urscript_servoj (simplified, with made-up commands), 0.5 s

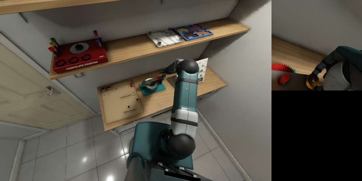R joints 2 62 79 2 0, 744 -13 172, 0 0 -100, 100 -4 0, 6, tips 1 34 122, 18 64 125, 7 45 70. Torso joints 886. Base. Head 10 58. Camera 9 183 963, 52 9 -85, 17 -99 0
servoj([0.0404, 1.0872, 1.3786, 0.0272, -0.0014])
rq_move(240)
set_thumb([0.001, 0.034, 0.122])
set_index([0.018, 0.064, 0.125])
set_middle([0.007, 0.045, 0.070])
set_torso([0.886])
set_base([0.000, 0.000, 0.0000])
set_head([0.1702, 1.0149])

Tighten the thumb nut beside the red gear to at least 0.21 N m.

servoj([0.0422, 1.0852, 1.3800, 0.0311, 0.0005])
rq_move(208)
set_thumb([0.015, 0.024, 0.124])
set_index([0.015, 0.071, 0.125])
set_middle([0.007, 0.045, 0.069])
set_base([0.000, 0.000, 0.0013])
set_head([0.1722, 1.0150])
